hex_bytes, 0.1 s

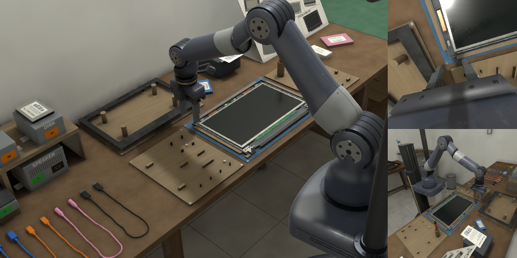R -81 962 1343, 0 100 0, 69 0 -72, 48. Camera 1816, -4 60 80, 100 7 0

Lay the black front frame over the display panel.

74671180380080080090F
